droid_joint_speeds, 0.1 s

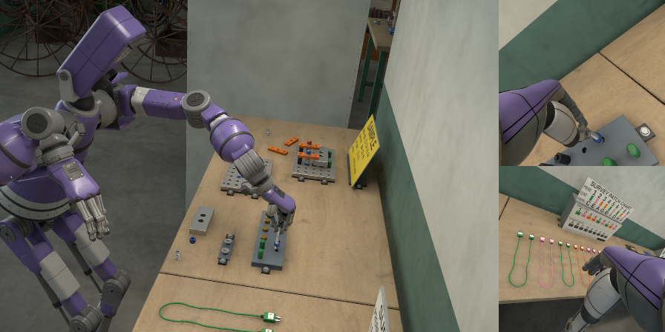R joints 139 93 -71 124 -97 102 -132, 375 -406 318, 0 0 -100, 92 -38 0, 96, tips 15 -12 123, 21 106 124, 4 106 125, -13 107 122. L joints 124 4 -117 51 78 -56 67, 713 27 99, 0 0 -100, -98 -17 0, 0, tips 15 -38 124, 17 -56 125, 7 -44 69, -10 -40 61. Torso joints 425. Base. Camera 939 -1139 954, -24 84 -48, 95 31 7

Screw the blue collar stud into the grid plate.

[0.02, -0.02, 0.02, -0.02, 0.01, 0.02, -0.01, 0.00, 0.000, 0.000, 0.000, 0.000, 0.000, 0.000, 0.000, 0.000, 0.000, 0.000, 0.000, 0.000, 0.26, 0.23, -0.12, 0.58, -0.16, -0.42, 0.90, 1.00, 0.000, 0.000, 0.000, -0.004, 0.011, -0.001, 0.000, 0.000, -0.010, 0.000, -0.005, -0.010, -0.009, 0.000, 0.000, 0.00]
